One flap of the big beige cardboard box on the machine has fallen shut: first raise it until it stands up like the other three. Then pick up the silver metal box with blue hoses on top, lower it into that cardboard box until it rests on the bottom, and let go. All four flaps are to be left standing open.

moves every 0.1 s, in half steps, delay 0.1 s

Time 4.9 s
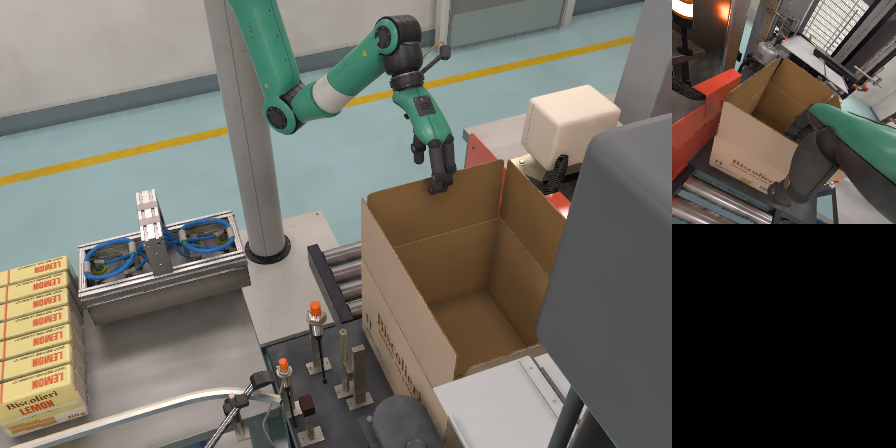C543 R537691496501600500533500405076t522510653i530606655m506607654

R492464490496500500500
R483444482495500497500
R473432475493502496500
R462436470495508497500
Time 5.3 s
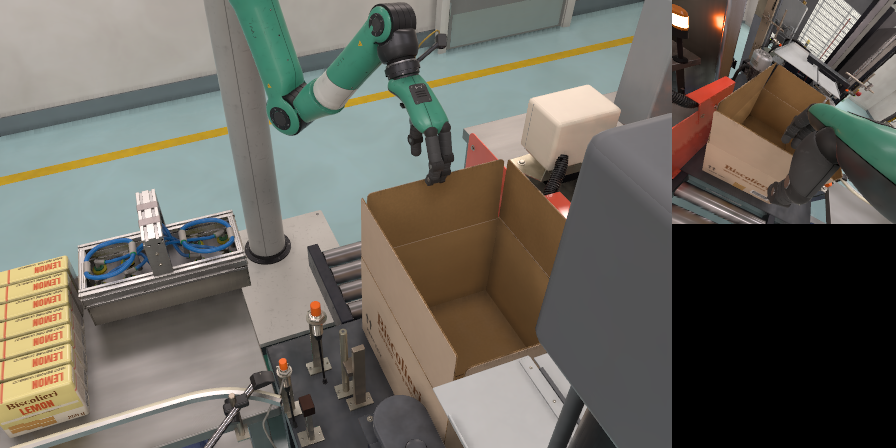C543 R535684494502600497533497406076t522510653i530606655m506607654

R450452467494514499500
R434474463497522498500
R422490460498528499500
R412496456497530498500
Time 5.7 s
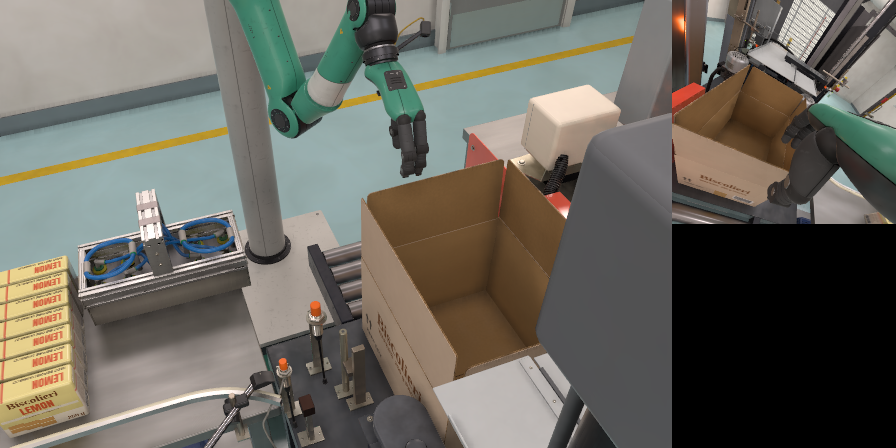C543 R522673485504600493519492402076t522510653i530606655m506607654

R407500456497532498500
R405500457498532499500
R405500459497534501500
R402502465496534500500
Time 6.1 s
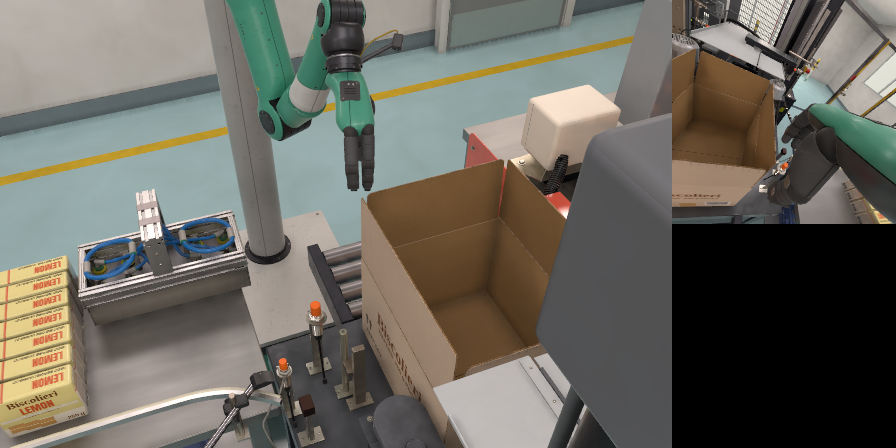C543 R503672477504599491498491400076t522510653i530606655m506607654

R400502468497534498500
R399502474498534499500
R399504479498534499500
R397506485498536499500
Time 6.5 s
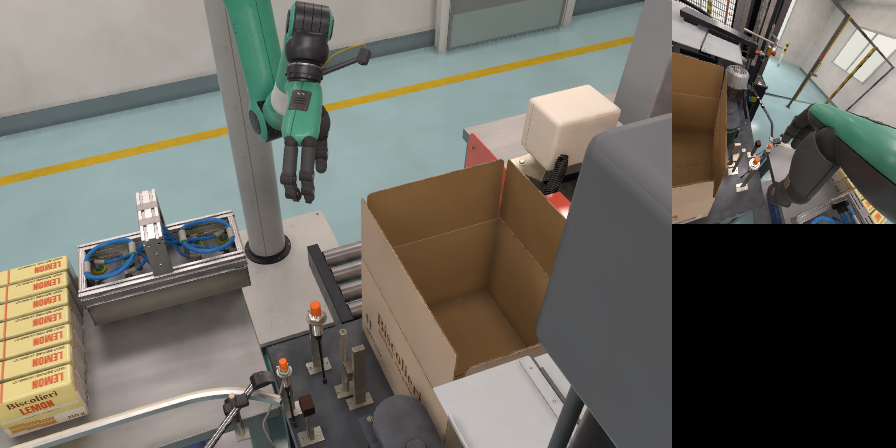C543 R481673470504599488473490404076t522510653i530606655m506607654

R396506491497536501500
R397508496497536501500
R397510501500536500500
R395510507500536500500
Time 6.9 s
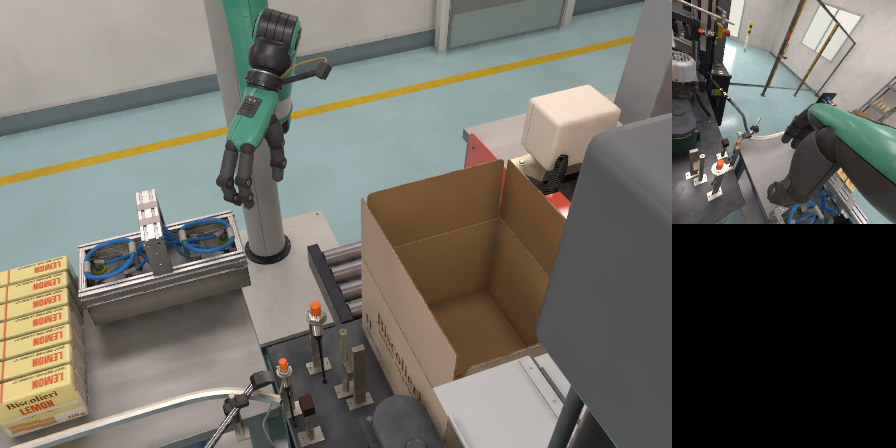C543 R455674468502599486445490417076t522510653i530606655m506607654

R397510513498536499500
R398512518498536499500
R401514522500536500500
R404516528500536500500
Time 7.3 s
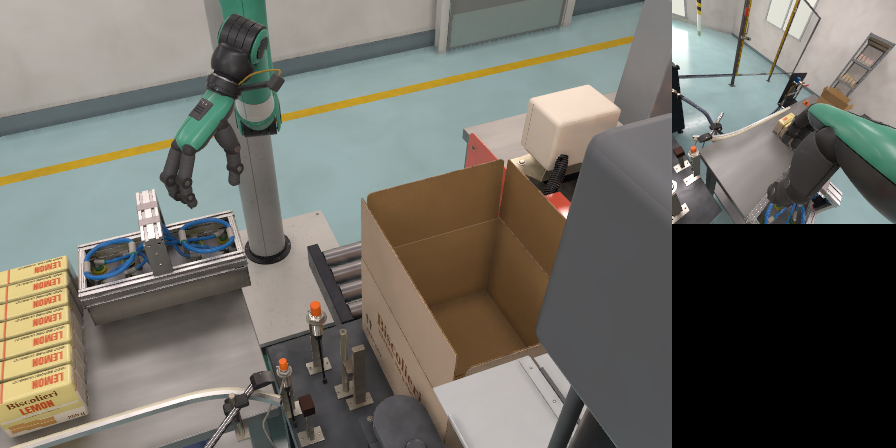C543 R432677471501599485424491435076t522510653i530606655m506607654

R405520534500536500500
R406522537500536500500
R407524538501536498500
R418528535503532495500
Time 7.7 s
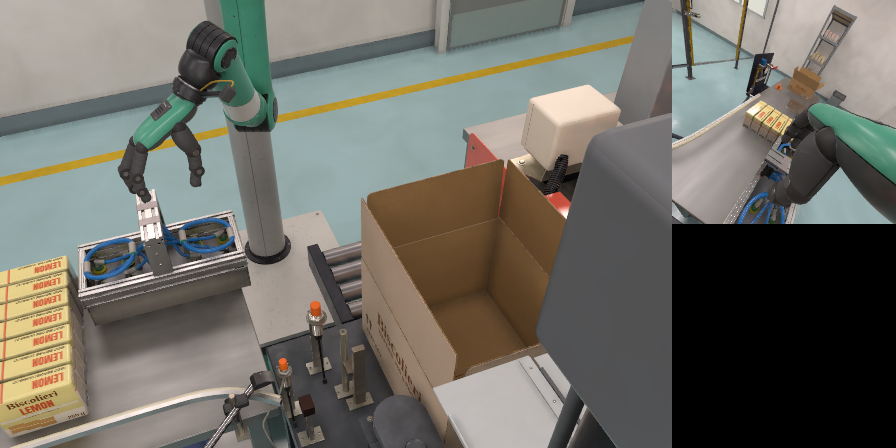C543 R413680478499599485411493455076t522510653i530606655m506607654

R433534534504528493500
R453530528504520493500
R474522517503512495500
R489512507503506499500
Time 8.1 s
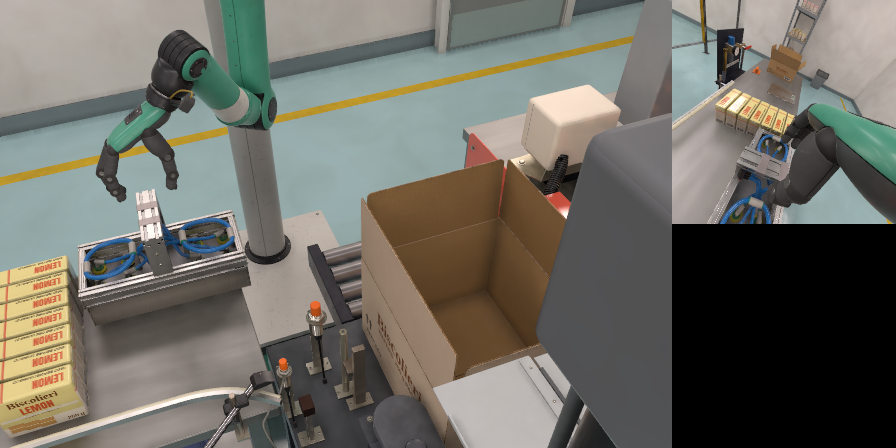C543 R397687485503599487403500475076t522510653i530606655m506607654

hold
R500500500
hold
R498502499t500503500i500497500m500497500
R499514495504500498500t500505500i500495500m500495500
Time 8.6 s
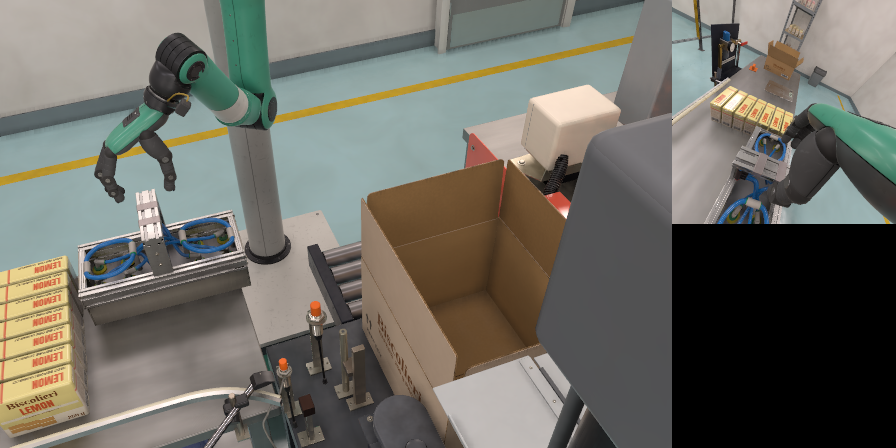C543 R397688486503599488403500477076t522510653i530606655m506607654

R498530492508500495500i500495500m500495500
R496548488512500491500t500505500i500495500m500495500
R495560485514500488500t500504500i500495500m500495500
R499560490514498488500t500504500i500495500m500495500
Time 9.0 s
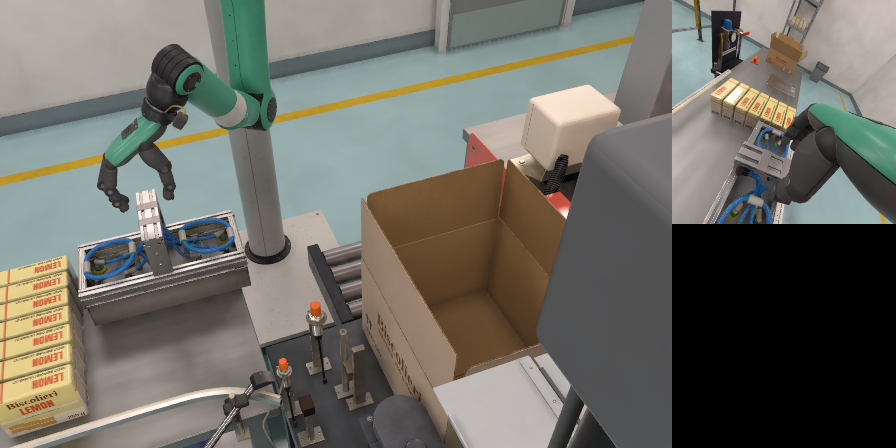C543 R396695485507600494403506477066t522515653i530600655m506601655

R504556498511498490500t499504500i500495500m500495500
R502544501507500492500t499504500i500495500m500495500
R500530500506500494500t500504500i500495500m500495500
R500516500t500504500i500495500m500495500
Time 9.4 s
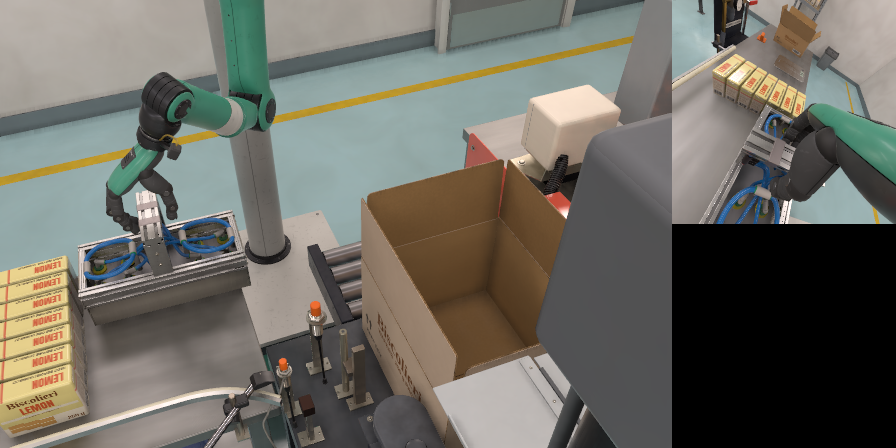C543 R397707484515599503404516477055t521519653i530594655m506595655

Rt500504500i500495500m500495500
Rt500504500i500495500m500495500
Rt500504500i500495500m500495500
Rt500504500i500495500m500495500
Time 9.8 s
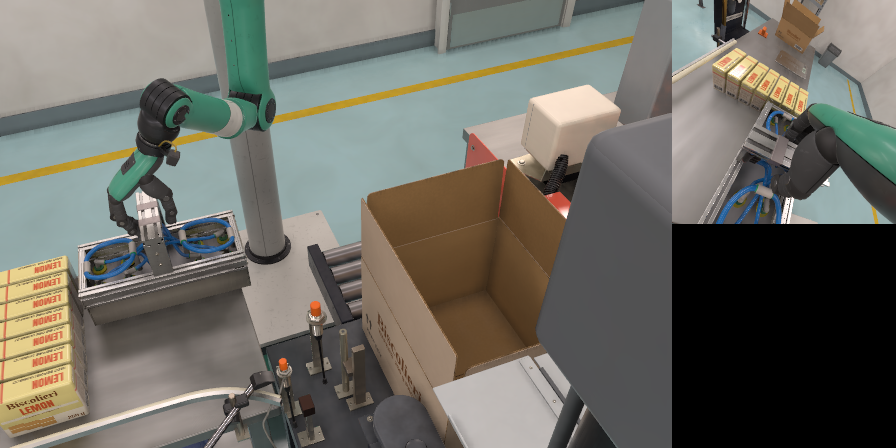C543 R397709484517599504404517477044t521524653i530588655m506589655

Rt500504500i500495500m500495500
Rt500505500i500495500m500495500
Rt500505500i500495500m500495500
Rt500505500i500495500m500495500
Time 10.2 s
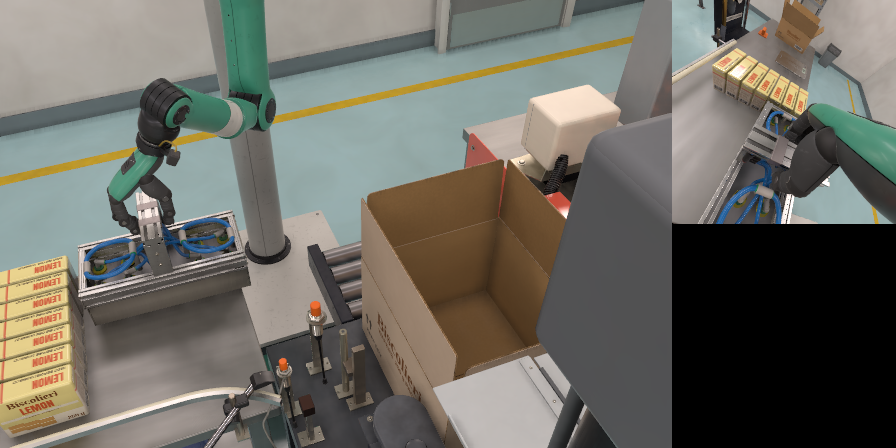C543 R397709484517599504404517477035t522528653i530583655m506583655

Rt500505500i500495500m500495500
Rt500505500i500499500m500495500
Rt500505500m500495500
Rt499500500m500495500
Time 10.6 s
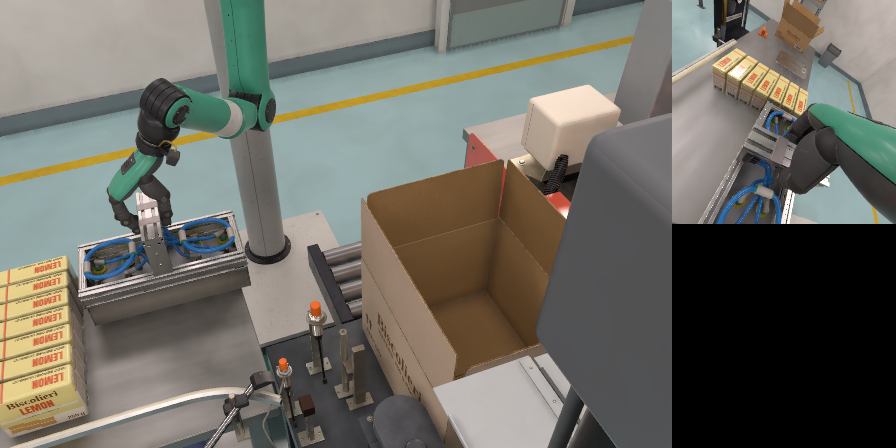C543 R397709484517599504404517477023t522534653i530579655m506576655

Rt500499500m500495500
Rm500498500
Rt501516496i500490497m500497498
Rt502529491i500482494m500492496
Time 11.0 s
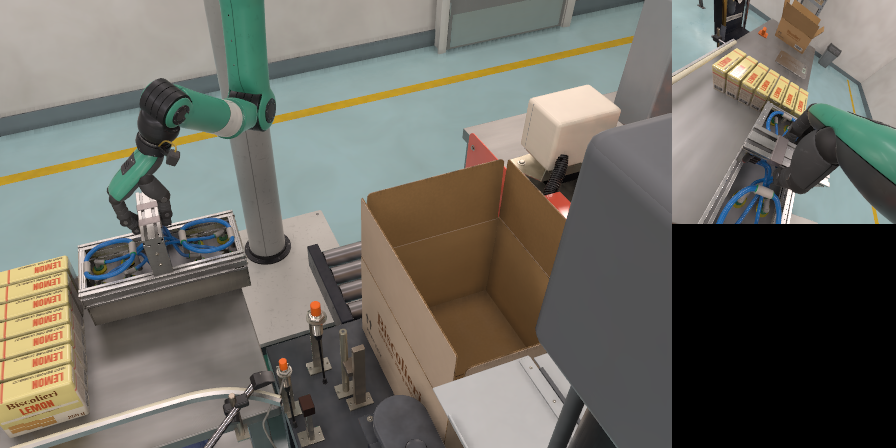C543 R397709484517599504404517477022t521533654i530579655m506572655

Rt504538486i500476491m500488494
hold
Ri499479492m501490495
Rm501491496
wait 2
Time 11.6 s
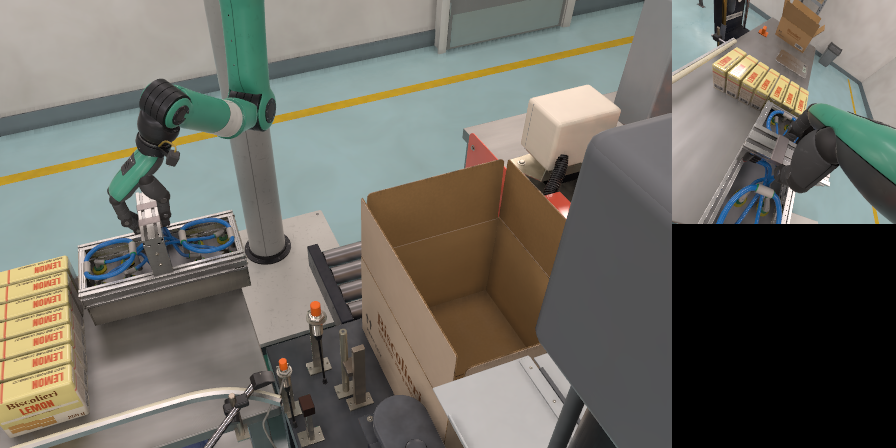C543 R397710484517598504404518477014t522538653i530575653m506570653

hold
hold
R499494497
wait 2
R500494500
hold
R500492500
R500482500498500503500
R500468500495500504500
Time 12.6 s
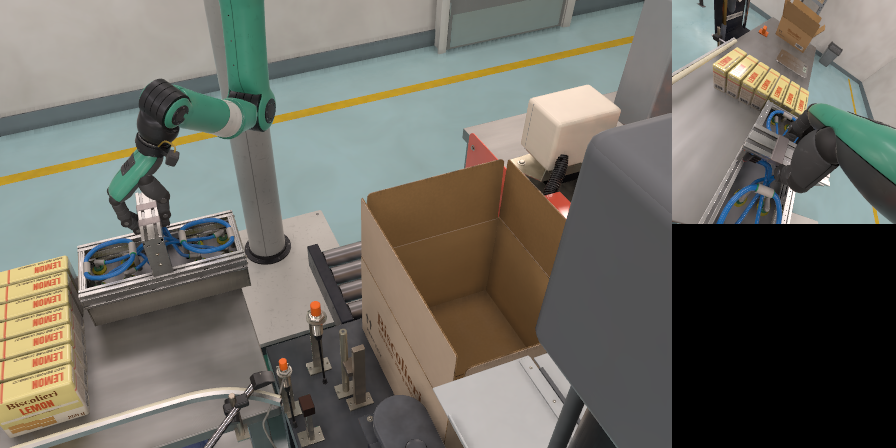C543 R397709484517598504404518477014t521538653i530575653m506570653

R499452502491500507500
R499444502489502507500
R501440503491502507500
R500452500493500503500
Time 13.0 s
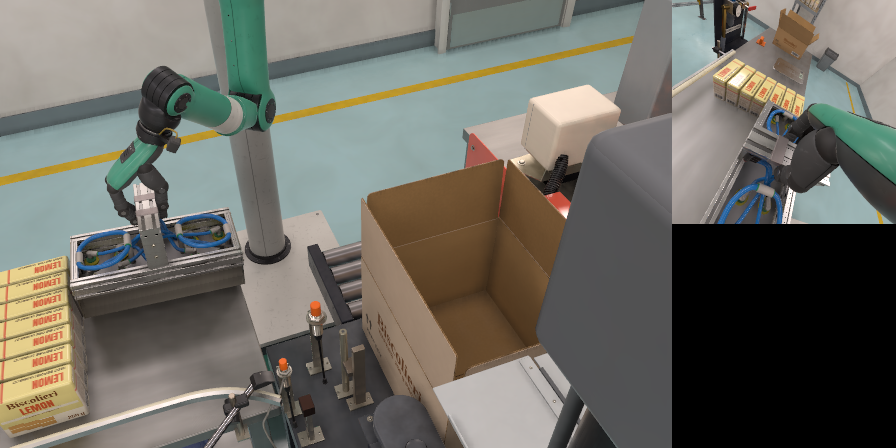C543 R397702484514599499404513477015t521537653i530575653m506570653

R500474500496500502500
R499488502
Rt505536486i499480493m501492497
hold
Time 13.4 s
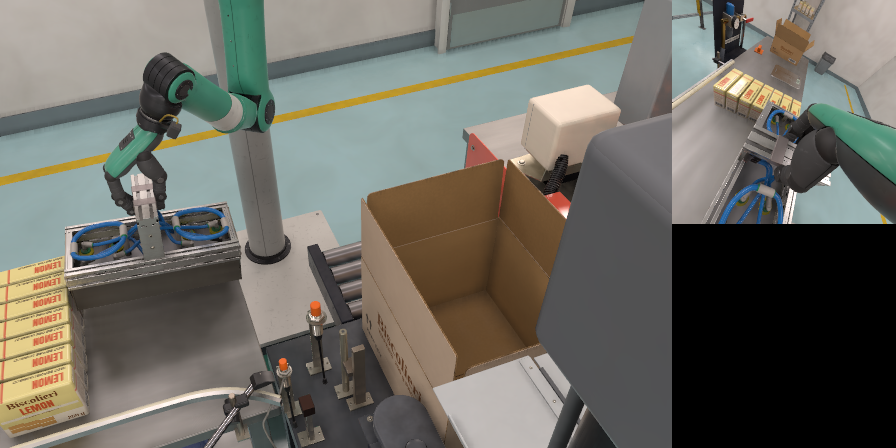C543 R397698484513599496403511477015t521537653i530575653m506570653

hold
hold
hold
R500492500
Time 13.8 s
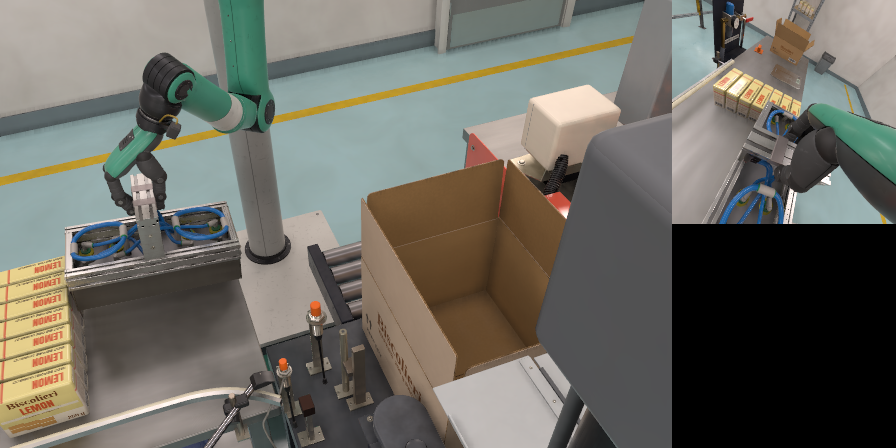C543 R397698484513599496403511477015t521538653i530575653m507570653

hold
hold
hold
R504478498498494503500
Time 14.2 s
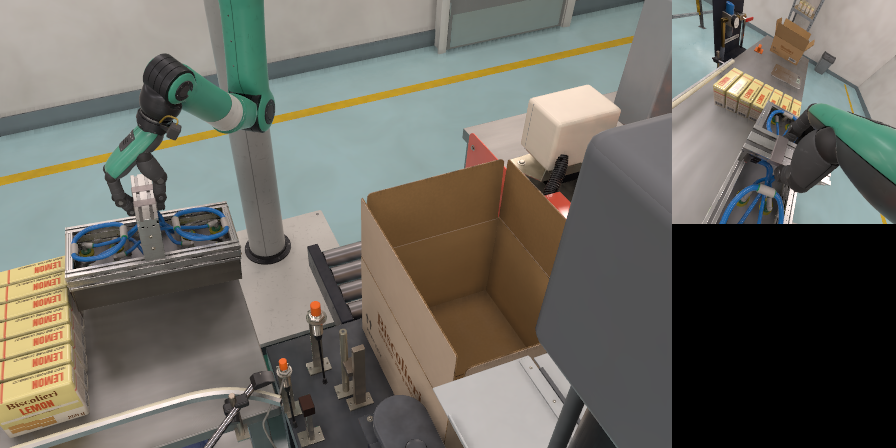C543 R397698484513599496403512477015t521538653i530575653m507570653

R510466492497488505500
R516454484496482507500
R523446477497476510500
R529438464494470510500
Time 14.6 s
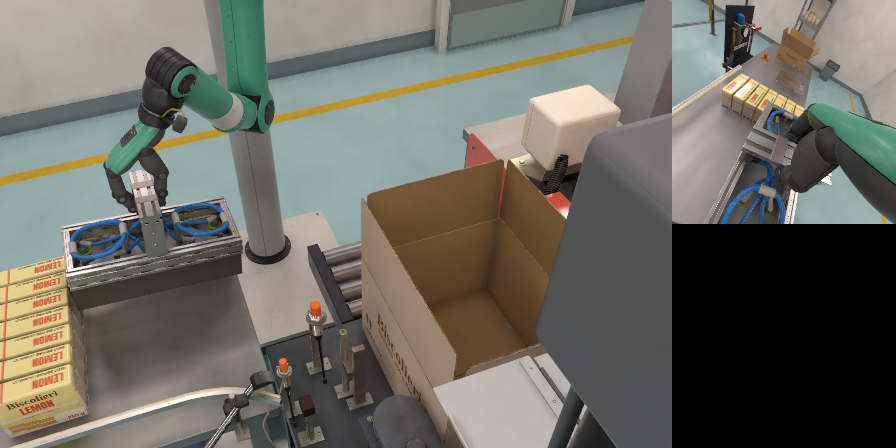C543 R399693482510599496405509469015t521538653i530576653m507570653

R531434453494466510500
R532434442495466509500
R535440435494464506500
R536444428495462504500
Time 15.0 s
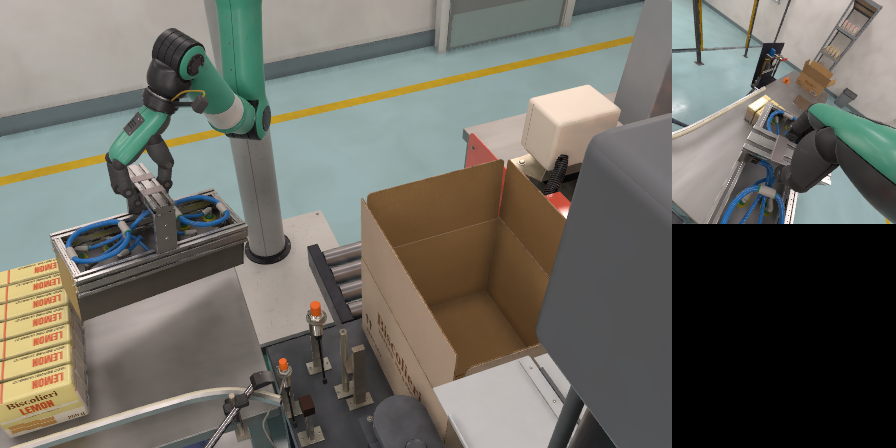C543 R406681472505600495416501446015t521538653i530576653m507570653

R541448424495464504500
R547452418498464503500
R552456414499464502500t505535486i499479492m500491495
R557458413500466500500
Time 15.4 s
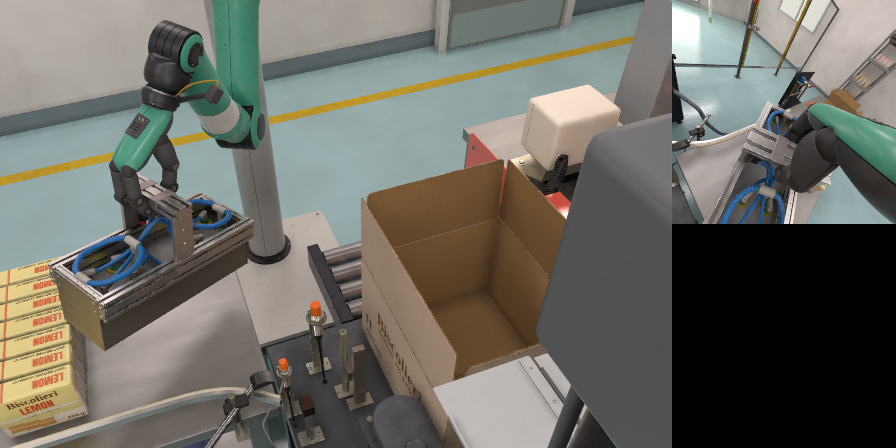C543 R415672454504600496434499424015t521538653i530576653m507570653

R560460415501468498500
R564460417501468498500
R566460421500470500500
R570454426500472500500
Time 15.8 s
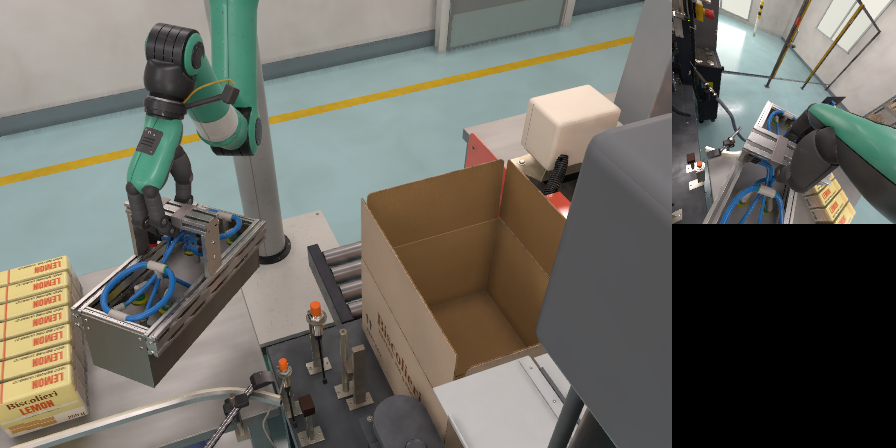C543 R426666437505600500453502412014t521538653i530575653m506570652

R573450429500472500500
R577446434500472500500
R578442440500474500500
R580438448498476499500
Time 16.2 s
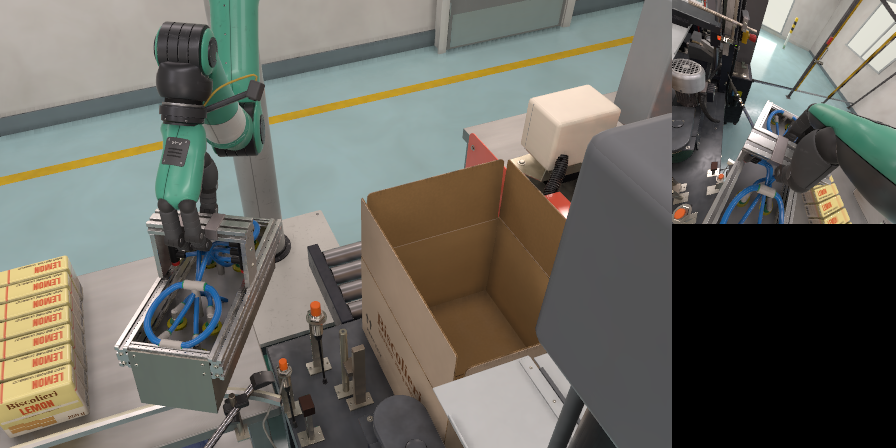C543 R442658421504600505474506404014t521538653i530575653m506570652

R582436453499476497500
R585434460499476497500
R588434467498478499500
R593436474498478499500
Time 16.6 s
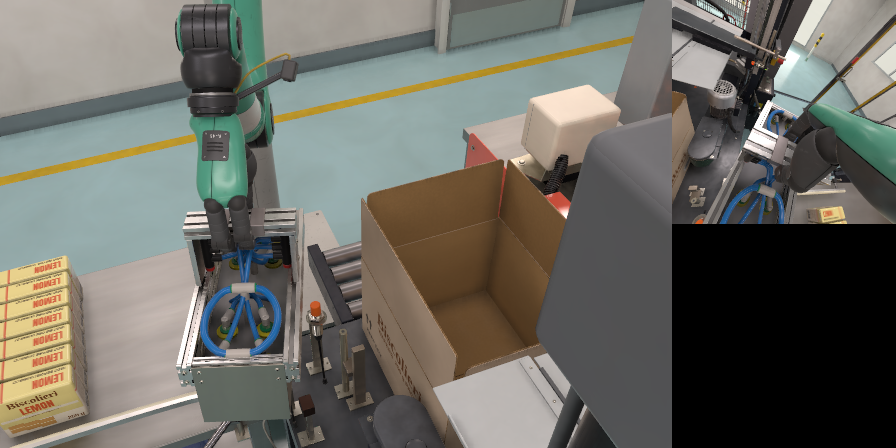C543 R462646409503600509496509400014t521538653i530575653m506570652

R596440481498480499500
R598444489498482499500
R600448497499482497500
R602454505499484497500
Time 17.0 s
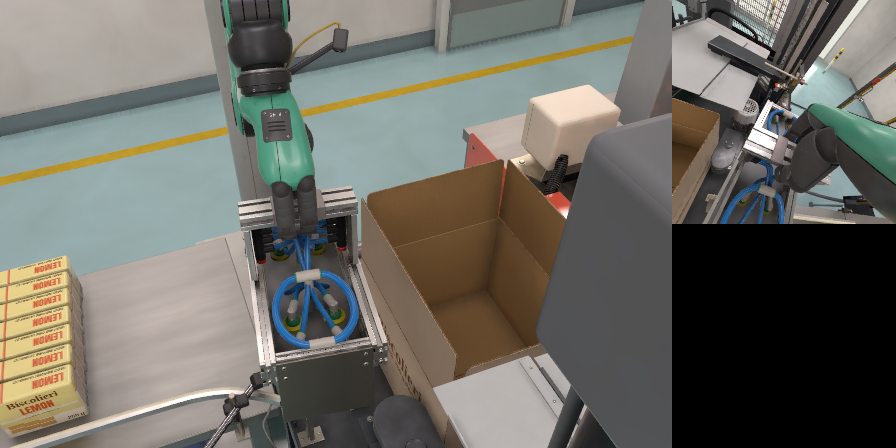C543 R484635404501599510511510401014t521538653i530575653m506570652

R603458515498486499500
R603464522498488499500
R602468529497490498500
R599474536496492500500
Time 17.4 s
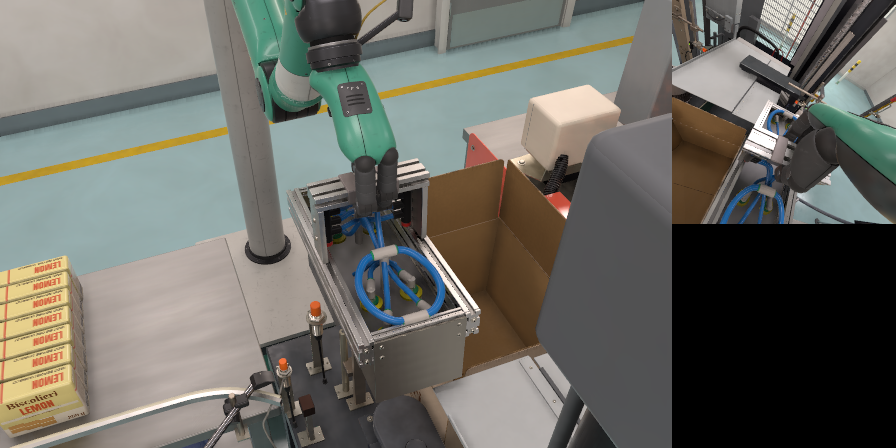C543 R507628407500599511523511403014t520538653i530575653m506570652

R598478543496494500500
R597486549496496500500
R592494553496496500500
R588502560496498500500
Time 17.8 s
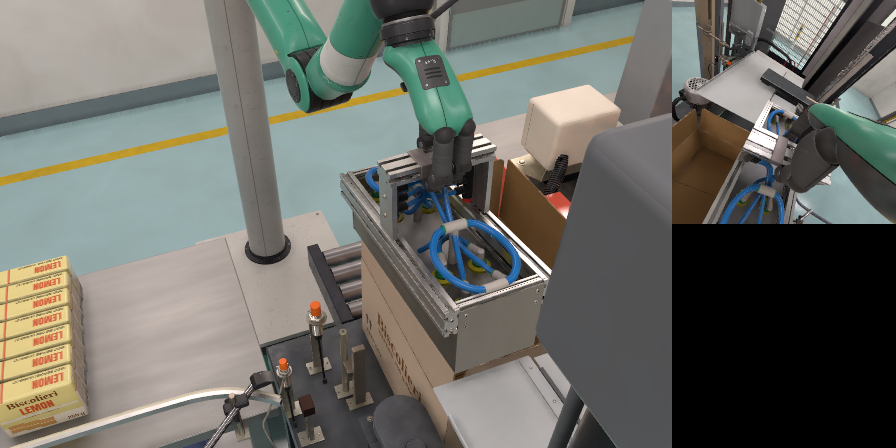C543 R527626414500600510527510404014t521538653i530575653m506570652

R581512563
R573528565498502499500
R564542564501502498500
R551558559504502500500
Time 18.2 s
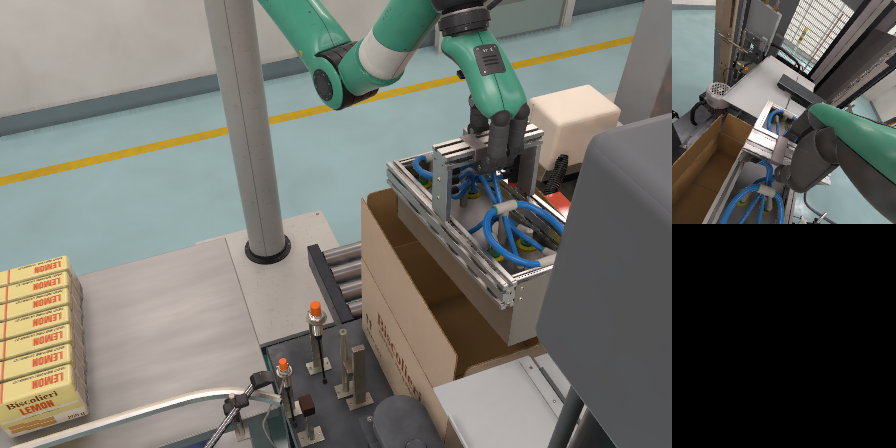C543 R548631429499600508528508404014t521538653i530575653m506570652

R540570550504502500500
R531582537504502500500
R522590525506502501500
R515594514506500501500
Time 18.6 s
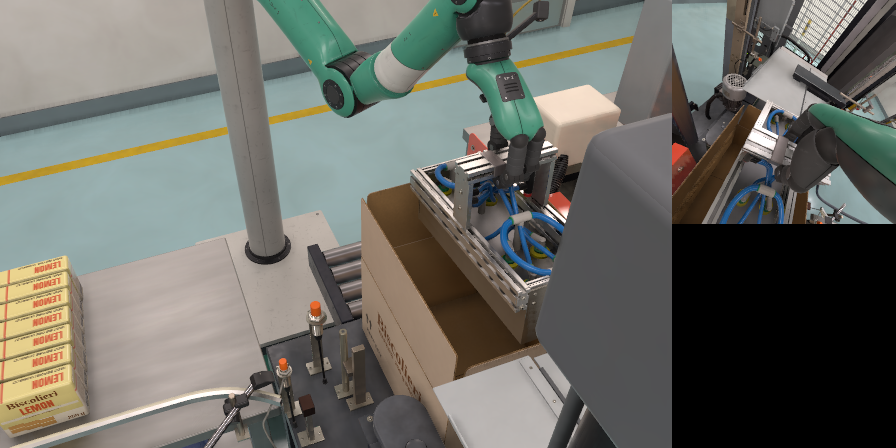C543 R557646440499599512526512404014t521538653i530575653m506570652

R512596507504500500500
R509596501503502499500
R505596499502500501500
R504594498502500501500
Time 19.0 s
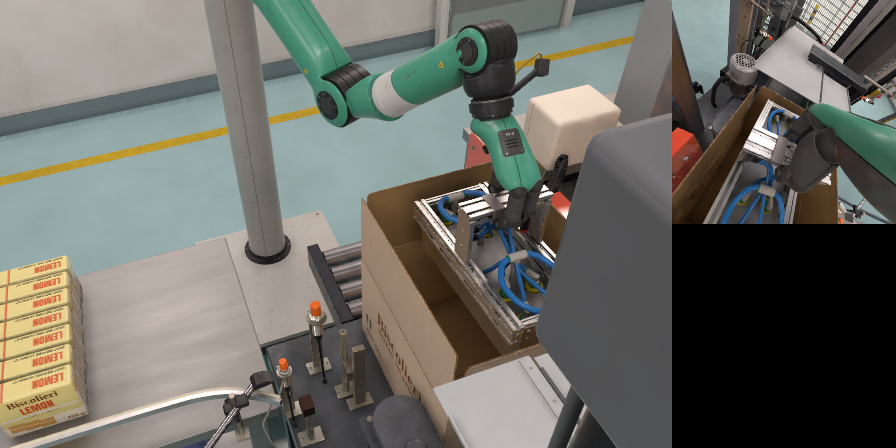C543 R561673443498598518525518405014t521538653i530575653m506570652

R503596499
R500596500501500498500
R500596500
R501596498
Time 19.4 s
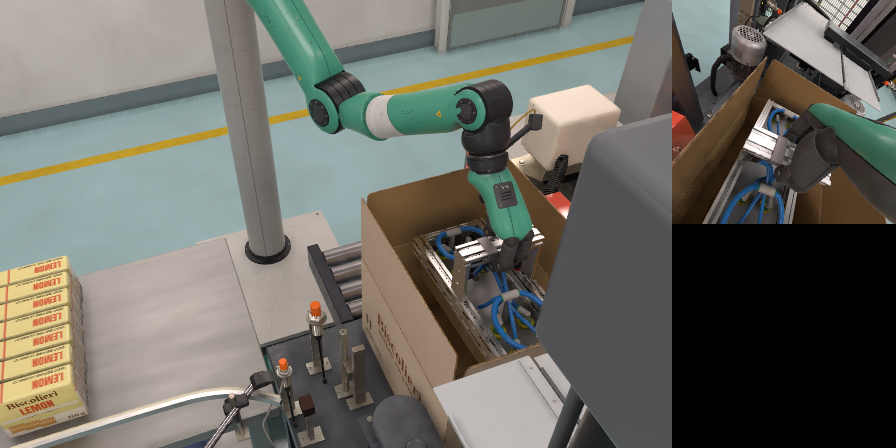C543 R561695443497598520525520405014t521538653i530575653m506570652

R501594498498500499500
R499584497
R498574499
R498554499498500499500
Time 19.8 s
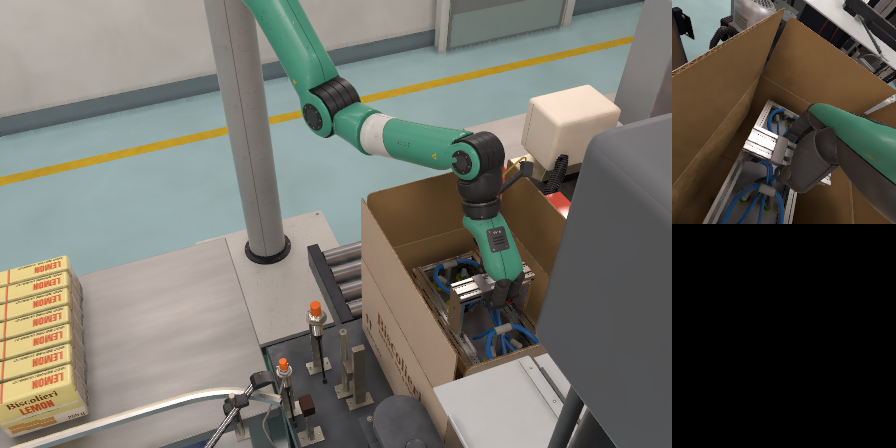C543 R562719443497598521525521406014t521538653i530575653m506570652

R499538497
R501524498
R500514500
R500508500
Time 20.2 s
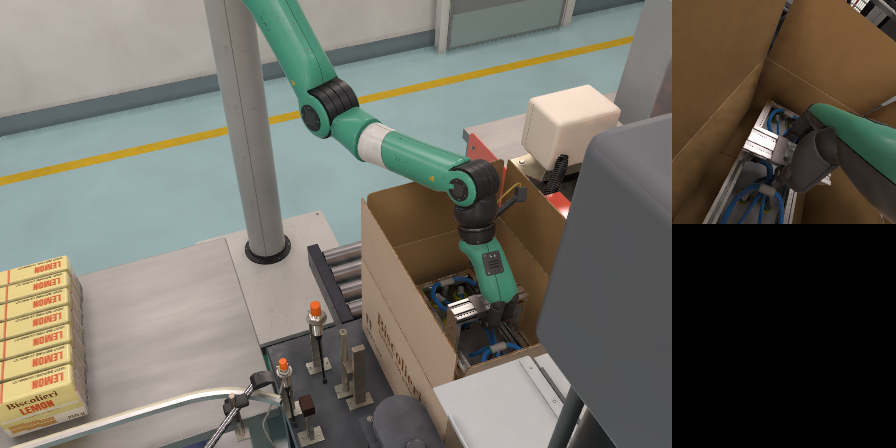C543 R561733443497598521525521406014t521538653i530575653m506570652

R501504498
R499498497
R498498499
hold
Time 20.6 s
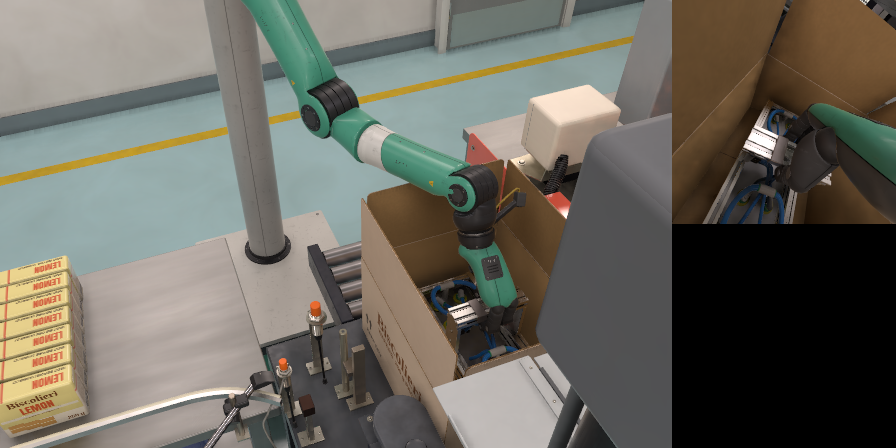C543 R562736443497598521525521405014t521538653i530575653m507569652

hold
R497506501t502518495i499490497m500496499
R497504501t500499500i500499500m500499500
Ri500501500m500501500
R496502502502500501500t500499500i500501500m500502500
R498500503t500499500i500502500m500503500
Rt500498500i500502500m500503500
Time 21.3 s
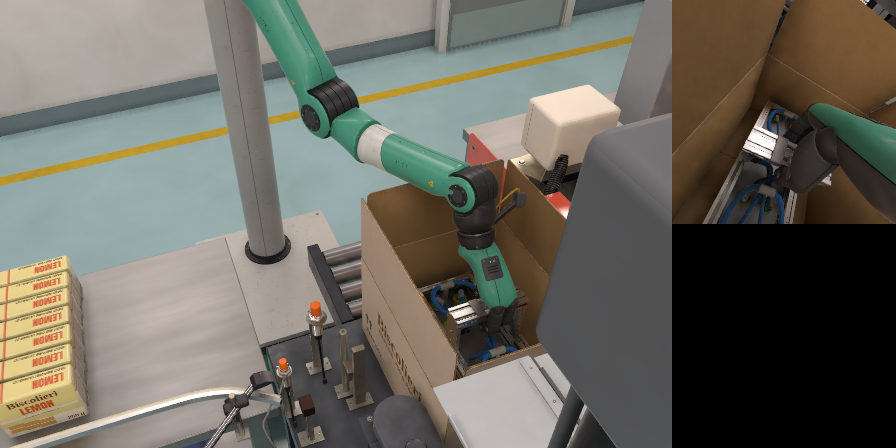C543 R562736442497598521525521406019t520535653i530577653m506571653

R499498502t501493500i500510501m500513501
R498500499t501489500i500518501m500519502
R499500497t501485500i499522500m500522501
R502500497t500484500i499520500m500520501
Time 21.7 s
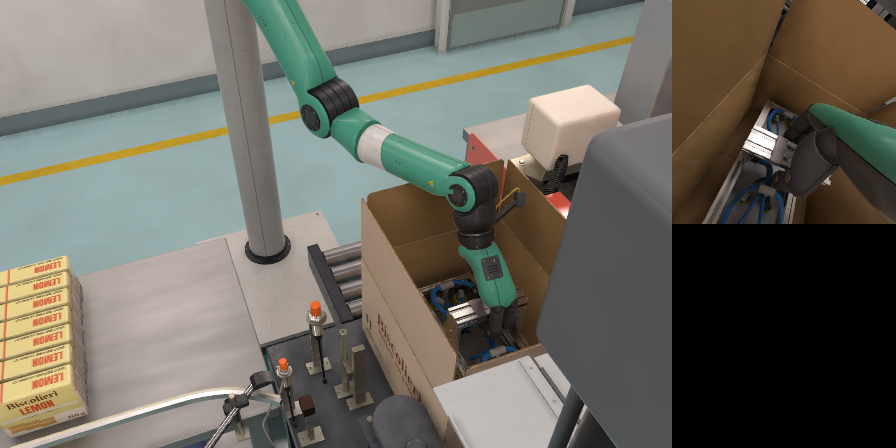C543 R561736442497598521525521406042t521527653i530591655m506587654

R502498497t500483500i500517500m499519500
R500494496t500482500i500516500m499518500
R499480497t500484500i500514500m500516500
R501462498498500499500i500508500m500510500
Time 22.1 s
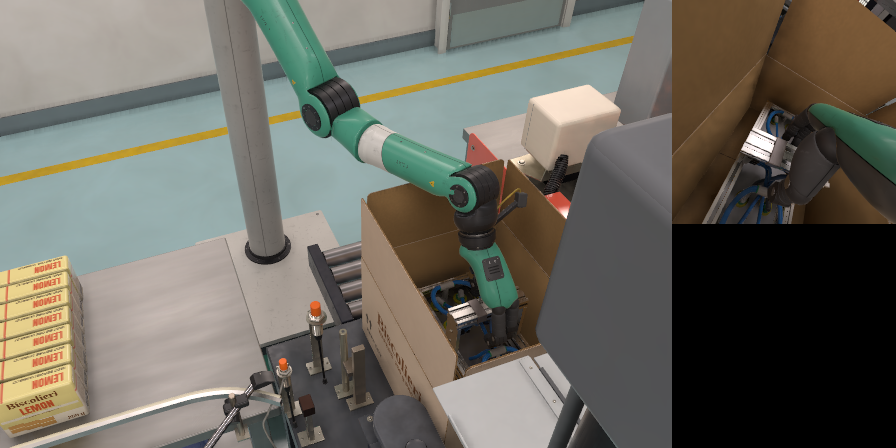C543 R562735442497598521525521406086t521506653i530614655m506611654

R500436500i500502500
R499414502497500501500
R499398502496500500500
R499394502496500500500
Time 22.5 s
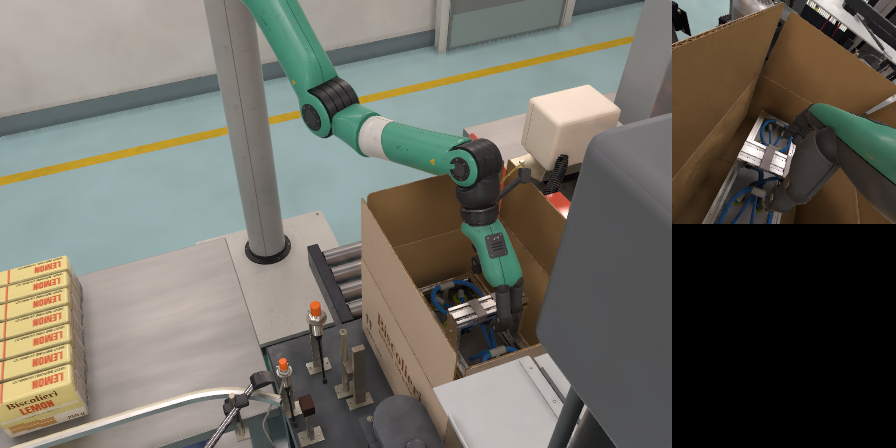C543 R562719442498598518525518405100t521498653i530618655m506618654

R498392503495500501500
R498390503493500500500
R498390503493500500500
R496392502495500501500
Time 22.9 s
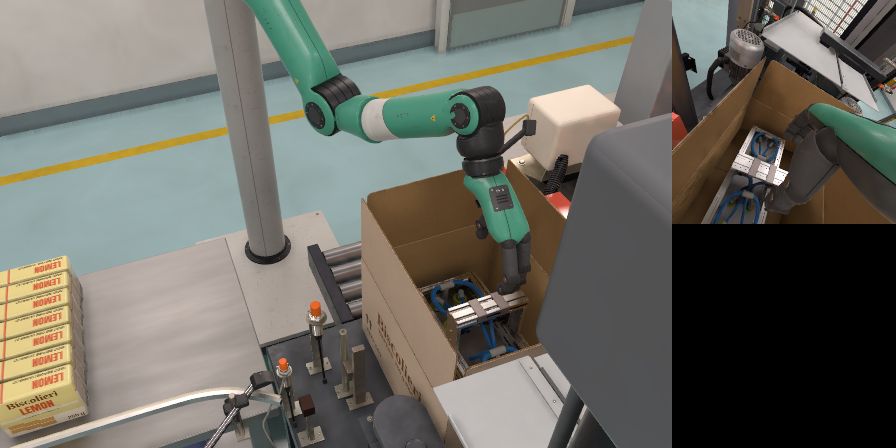C543 R561695442499599513525512404099t521498653i530618655m506618654

R496398502496500500500
R496408502496500500500
R499432502496500500500
R499458502497500501500
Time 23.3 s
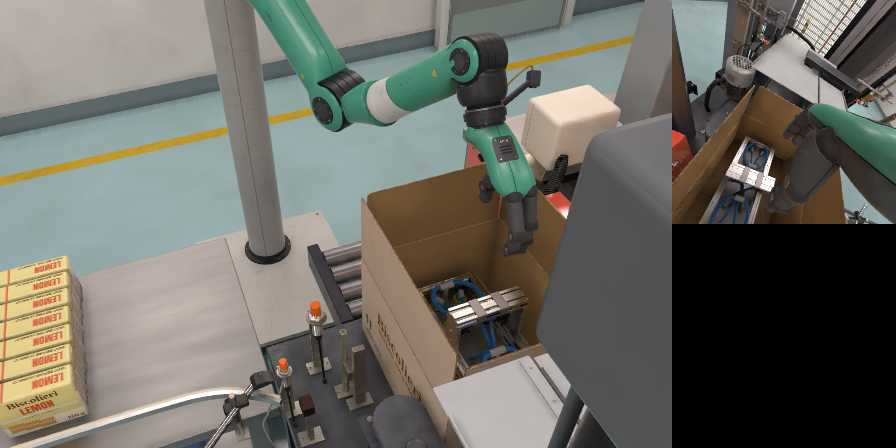C543 R560675442500600508525508404100t521498653i530618655m506618654

R500480500
hold
hold
hold
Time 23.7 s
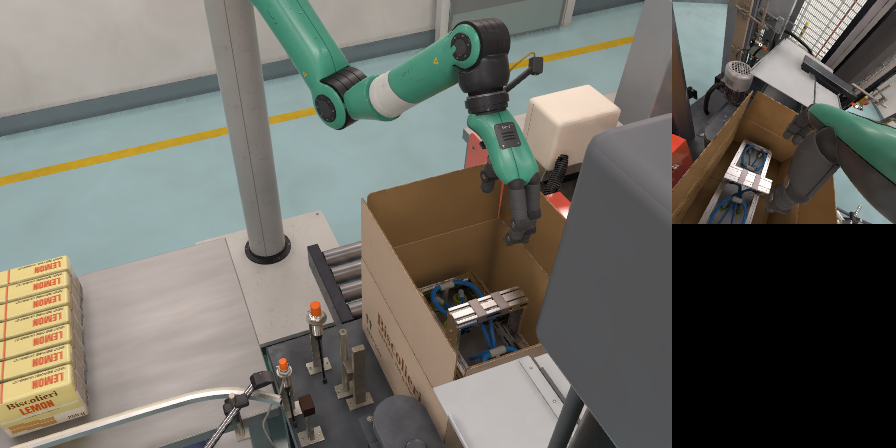C543 R560670442499600507525507403100t521498653i530618655m506618654

hold
hold
hold
hold
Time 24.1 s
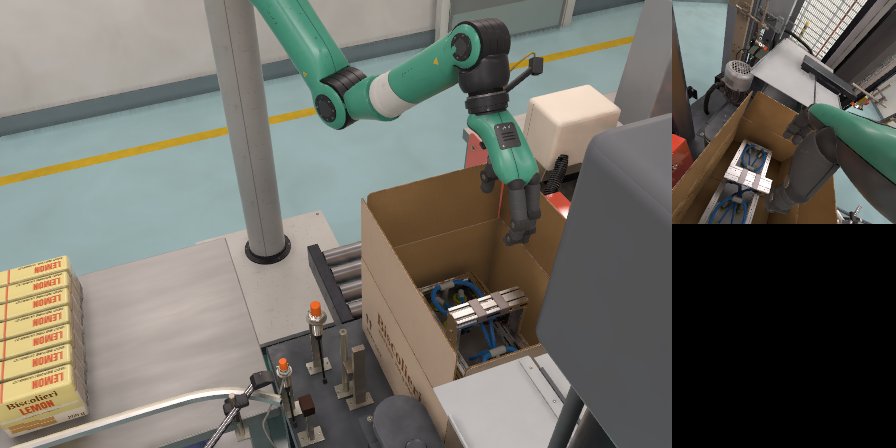C543 R560670442499600507525507403100t521498653i530618655m506618654

hold
hold
hold
hold
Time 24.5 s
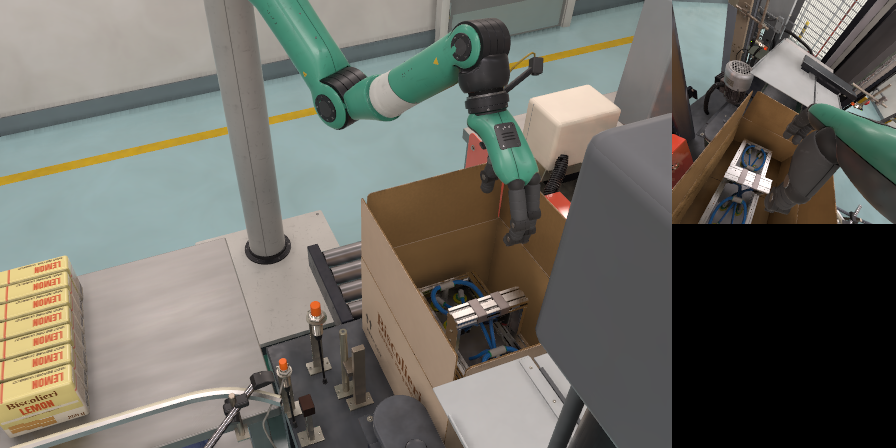C543 R560670442499600507525507403100t521498653i530618655m506618654

done
